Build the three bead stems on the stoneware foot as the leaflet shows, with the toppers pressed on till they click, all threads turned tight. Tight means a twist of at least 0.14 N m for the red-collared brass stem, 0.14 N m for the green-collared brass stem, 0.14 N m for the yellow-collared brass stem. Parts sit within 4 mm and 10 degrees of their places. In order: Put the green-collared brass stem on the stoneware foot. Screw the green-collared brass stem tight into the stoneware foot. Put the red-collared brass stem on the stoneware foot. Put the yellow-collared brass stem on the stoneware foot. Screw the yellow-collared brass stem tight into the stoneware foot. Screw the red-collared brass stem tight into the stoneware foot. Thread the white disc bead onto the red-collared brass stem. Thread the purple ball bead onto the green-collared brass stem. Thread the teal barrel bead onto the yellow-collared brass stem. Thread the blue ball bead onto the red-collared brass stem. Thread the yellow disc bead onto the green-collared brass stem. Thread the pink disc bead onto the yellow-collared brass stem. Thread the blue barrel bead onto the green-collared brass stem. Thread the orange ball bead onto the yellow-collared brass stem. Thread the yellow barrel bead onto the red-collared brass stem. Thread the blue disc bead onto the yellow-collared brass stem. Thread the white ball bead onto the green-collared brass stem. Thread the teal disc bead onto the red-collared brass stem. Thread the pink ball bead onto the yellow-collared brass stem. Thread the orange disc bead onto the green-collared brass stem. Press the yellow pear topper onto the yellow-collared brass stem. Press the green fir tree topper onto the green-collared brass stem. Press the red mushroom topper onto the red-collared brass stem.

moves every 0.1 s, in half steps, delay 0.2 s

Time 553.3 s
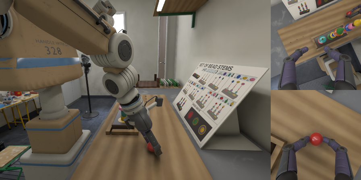C514 R514569335536592515537500407033t500476646i500525646e458473291 L485507430537591482457499410044t500531646i500470647e455423491

R494422511500498500500 L495506518502498501500
R492398520500494500500e496436503
R487382538500490500500e498424512
R484382552500486500500
R479384570500482500500
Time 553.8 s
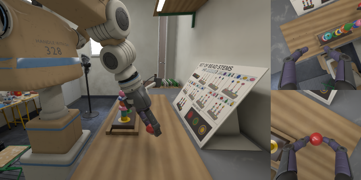C514 R513552338536592516539500408033t500476646i500525646e456464289 L484509436536592484460500408044t500531646i500470647e454425498

R473394581499480502500
R469404597499480502500 L497498501
R467418605499480502500
R467432609500478500500
R466440616500478500500
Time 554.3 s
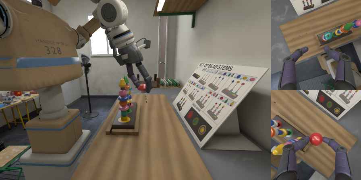C514 R507525358533592521554500416033t500476646i500525646e456447297 L484509436536592484460500408044t500531646i500470647e454425497

R465456619500480500500
R463470623500480500500e510474593
R463486623502478501500
R462502620502480501500
R466524608503482499500
